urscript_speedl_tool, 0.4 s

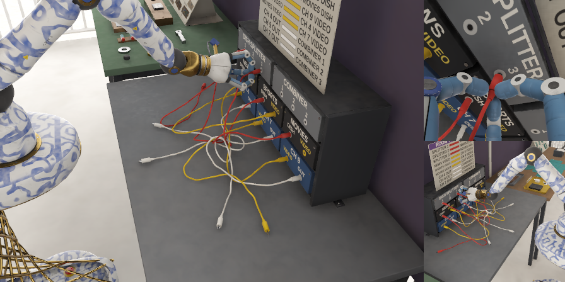R 120 593 1120, 92 28 27, 38 -49 -79, 12, tips 0 -16 131, 9 4 129, -14 7 131. Base. Camera 1628, 0 60 80, 100 1 0

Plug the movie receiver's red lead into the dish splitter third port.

speedl(in_tool([-0.004, -0.003, -0.007, 0.00, 0.00, 0.00]), a=5)
rq_move(233)
set_thumb([0.000, 0.004, 0.003])
set_index([0.006, 0.007, 0.009])
set_middle([0.001, 0.000, 0.003])
set_base([0.000, 0.000, 0.000])
